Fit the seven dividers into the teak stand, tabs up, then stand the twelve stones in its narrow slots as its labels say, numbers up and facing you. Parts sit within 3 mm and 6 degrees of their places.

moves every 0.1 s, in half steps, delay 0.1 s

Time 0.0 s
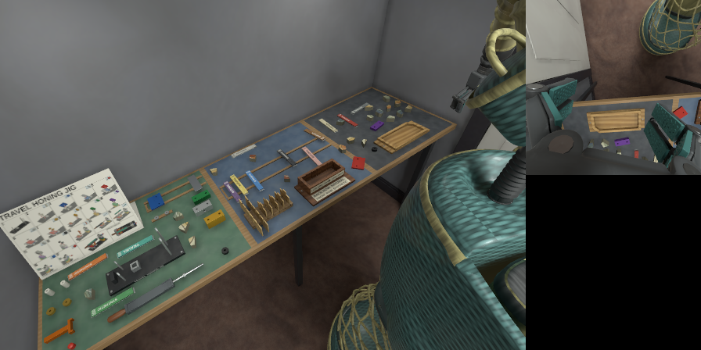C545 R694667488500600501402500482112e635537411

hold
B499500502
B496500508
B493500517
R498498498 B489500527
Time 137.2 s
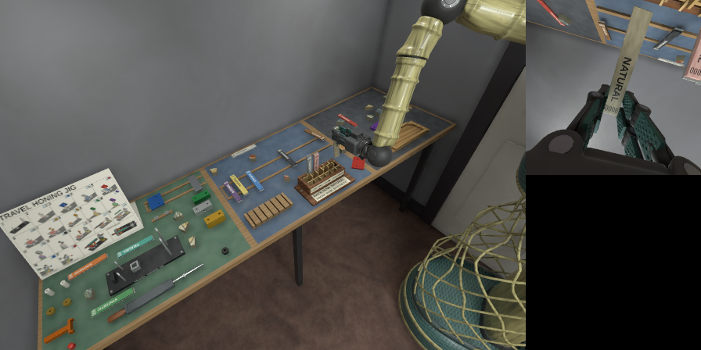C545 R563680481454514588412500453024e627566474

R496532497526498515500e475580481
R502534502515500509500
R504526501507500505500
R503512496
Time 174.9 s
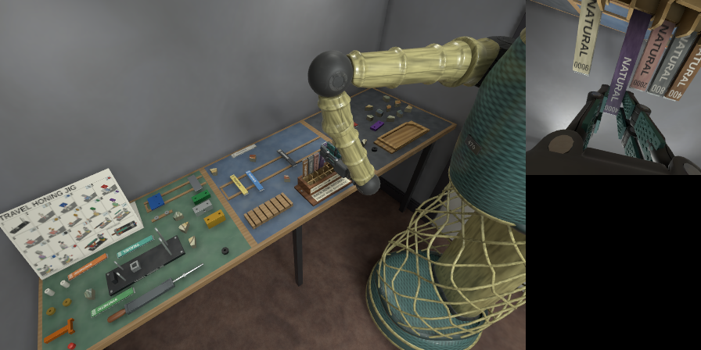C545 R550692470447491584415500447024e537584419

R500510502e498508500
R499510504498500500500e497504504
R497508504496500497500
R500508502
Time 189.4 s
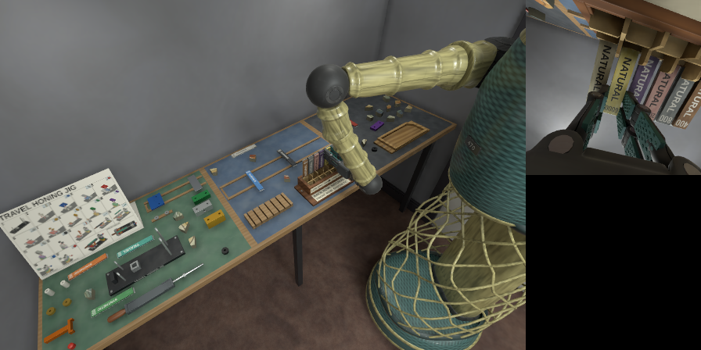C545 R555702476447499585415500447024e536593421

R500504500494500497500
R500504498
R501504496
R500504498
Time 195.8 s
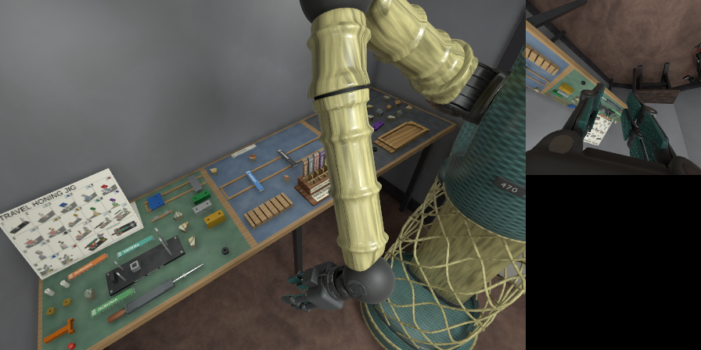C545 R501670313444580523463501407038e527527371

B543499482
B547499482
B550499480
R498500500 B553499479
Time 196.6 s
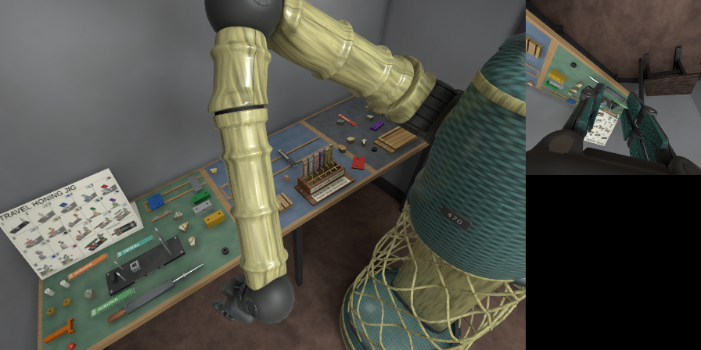C545 R457670311448580529452501412038e492526365

B565498475
B566498475
B566498474
B567498474
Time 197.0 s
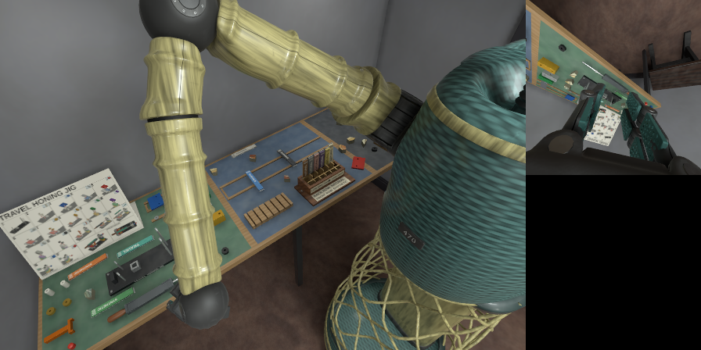C545 R429670312450580534445501417038e468526364

B567498474
B567498474
B566498474
B565498474
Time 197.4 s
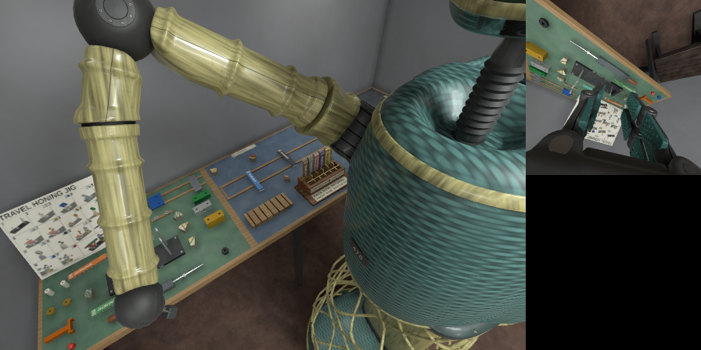C545 R400670316453580538438501421038e443526364

B564498475
B562499476
B559499477
B557499477
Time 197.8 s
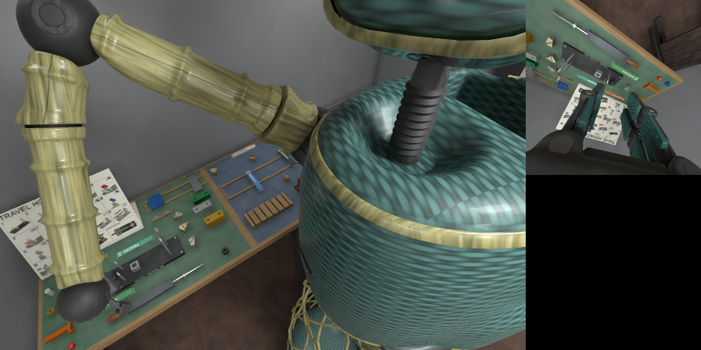C545 R373670321456580541432501426038e419526366

B554499478
B551499479
B548499480
B544499482
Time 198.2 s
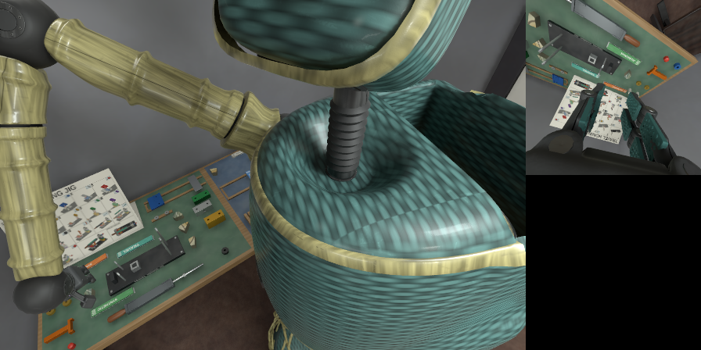C545 R351670328459580544428501431038e400526369

R502498498 B540499484
B536499486
B531499488
B526499490
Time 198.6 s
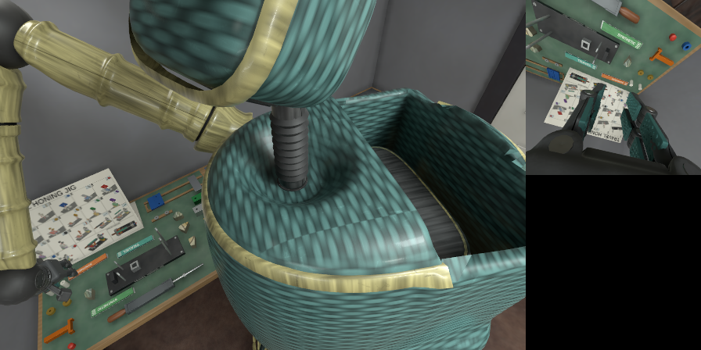C545 R335670334461580546424501435038e385526373

B522500493
B517500495
B512500494
B507500495
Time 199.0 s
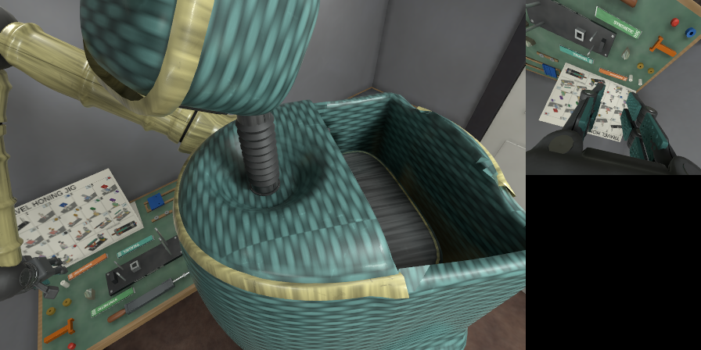C545 R327670336462580546423501436038e377526374

hold
hold
hold
hold
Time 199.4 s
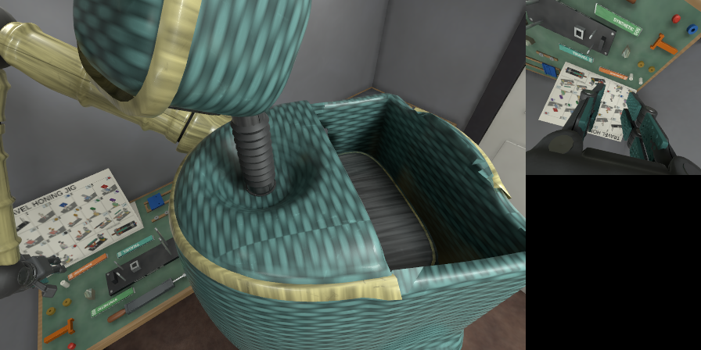C545 R326670336462580547423501436038e375526375

hold
R502512500496490497500 B500500500
R504526499493478493500
R507544497490464488500
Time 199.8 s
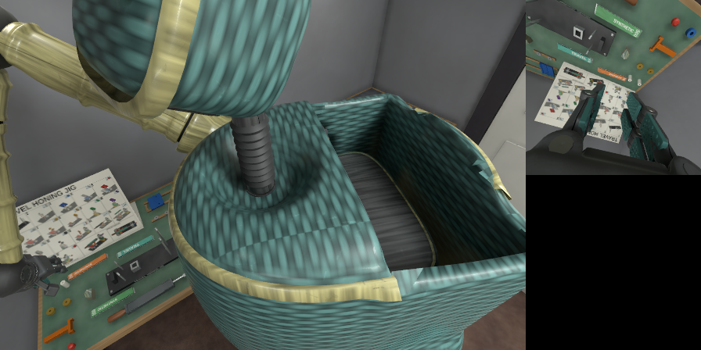C545 R326672336461581543426501433038e375527376

R507560497487452483500
R509570496483444479500
R512574492484440477500
R514574490488440476500
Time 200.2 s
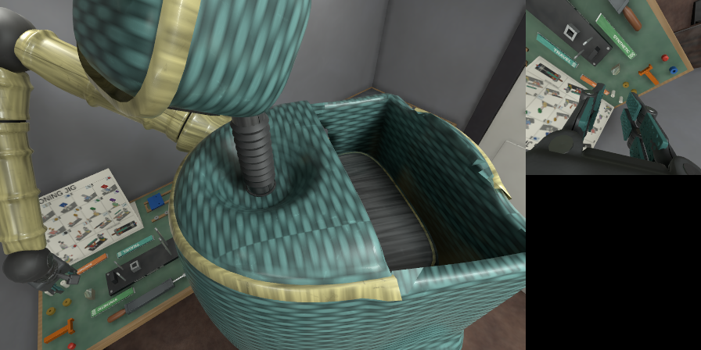C545 R328685336462590521455502411038e372533387

R514576490492438474500
R514574490495438473500e479542513
R515574495497440471500e478534484
R512566500501444474500e478532474
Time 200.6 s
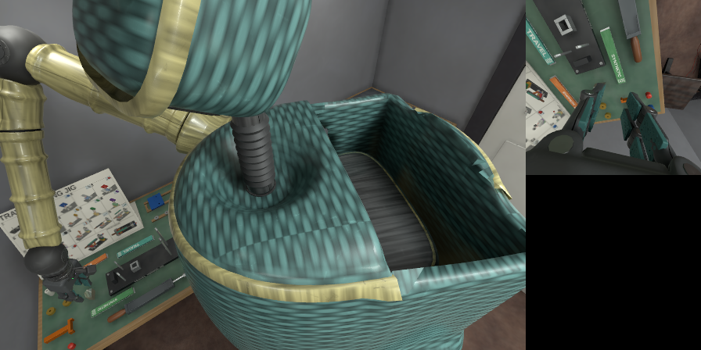C545 R331701334476597502499502400038e368543393

R511560504502448478500e479550506
R513556508504450478500e478572545
R511558516508450479500e479582551
R509550516507456481500e482568531
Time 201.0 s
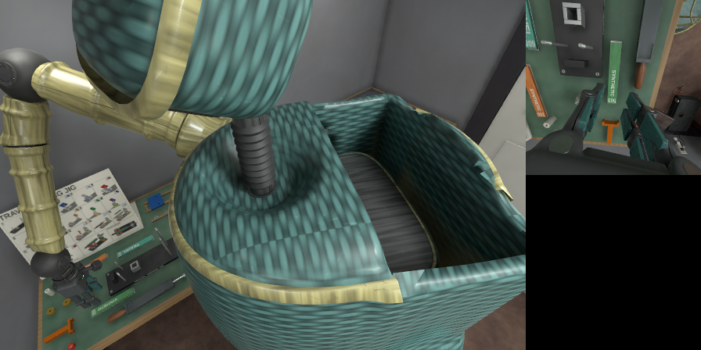C545 R333715335494600498537501407038e363553394

R508536510506468487500e487546514
R504518503503482494500
R504506501502492498500
R502500502
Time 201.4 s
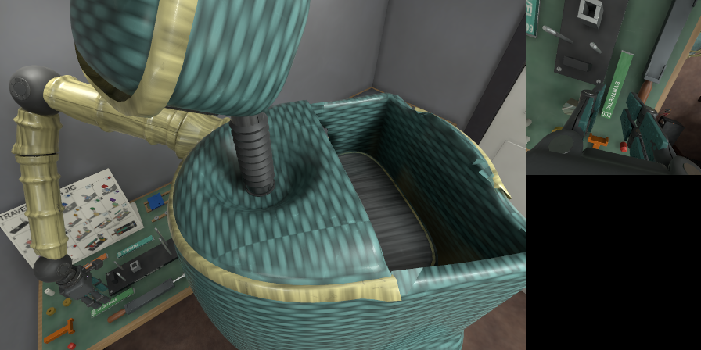C545 R335722337503600502555500417038e360564398

hold
hold
hold
R500498498
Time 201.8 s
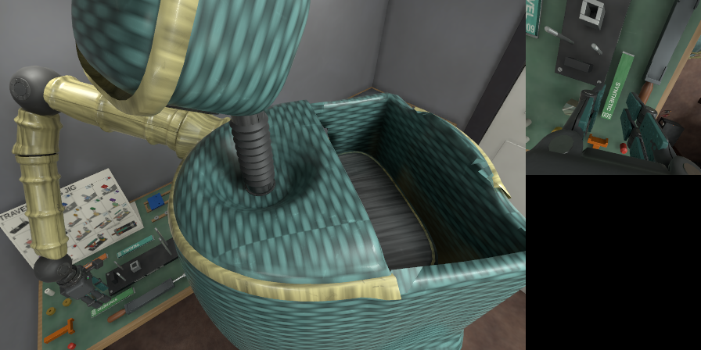C545 R335722338503600502556500417038e360565398

R500498498
R500498498
hold
hold
R490512490500502500495
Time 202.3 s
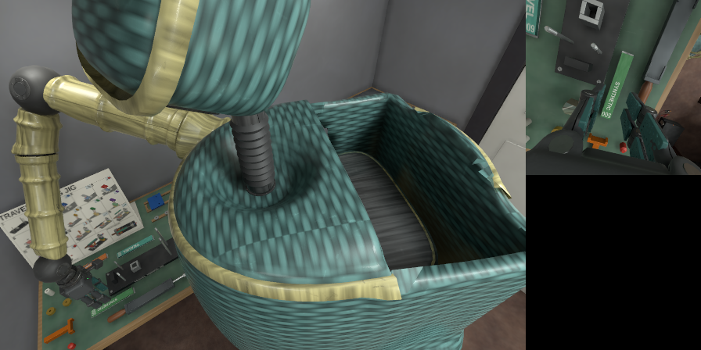C545 R335721337503600502556501417038e360564398

R475526481
R460544473500504500500
R453552467
R466550476500504502500
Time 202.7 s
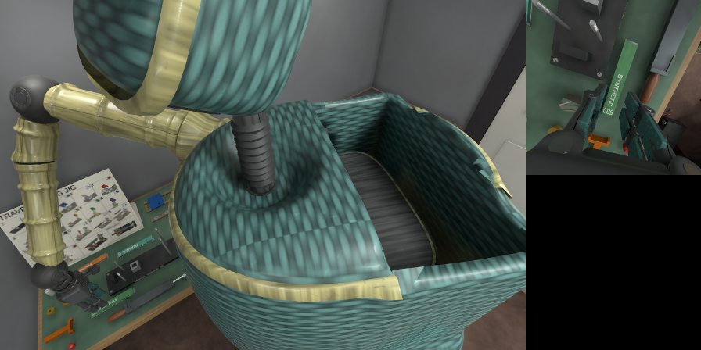C545 R330727334503600502554500416033e358571395

R486538489
R496518497
R500504500
Re501494496
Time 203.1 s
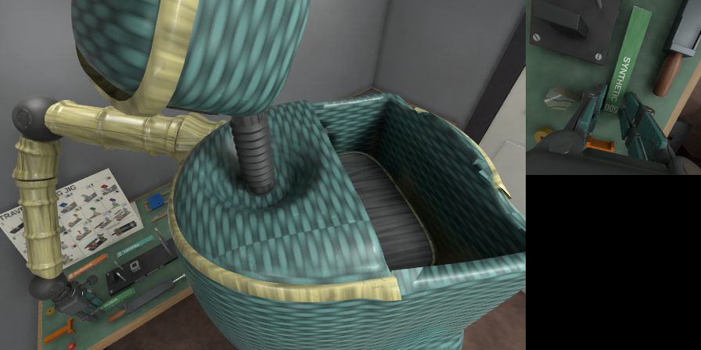C545 R325735331502600502552501415033e355579391

hold
hold
R500500498500500500483
hold
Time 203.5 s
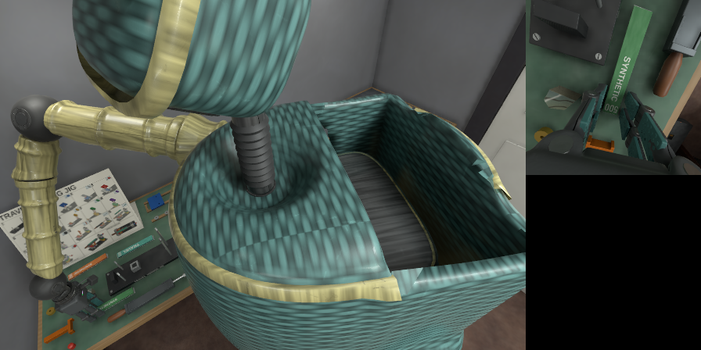C545 R325735331502600502553501415033e355578390

hold
hold
R502496500
R502480500
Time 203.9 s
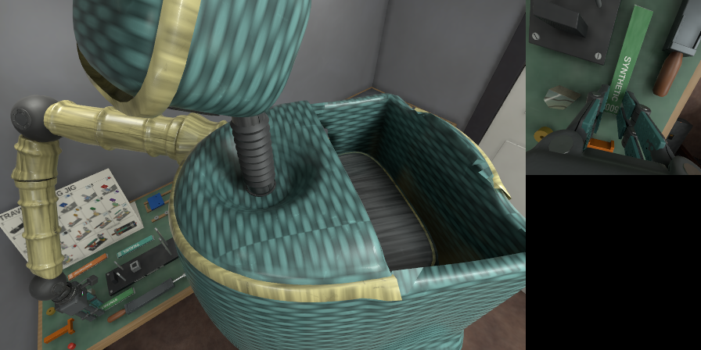C545 R325735330502600502553501415024e355578390

R500458500
R504426501e517446521
R512400502500500498500e525428531
R524386504e534416539
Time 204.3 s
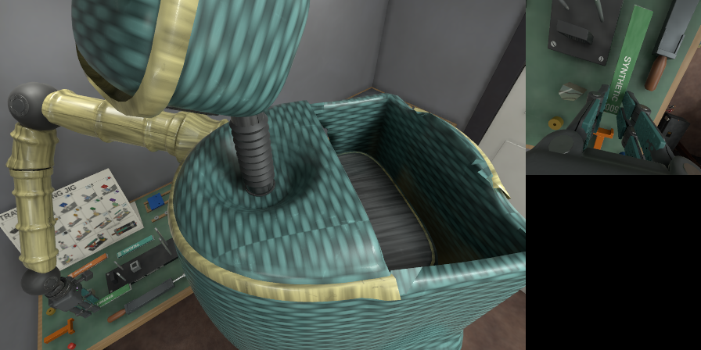C545 R326724331502600502553501415024e357572393

R533382506e540412538
R539380509e547412543
R539380509e551416546
R541382509e553422544
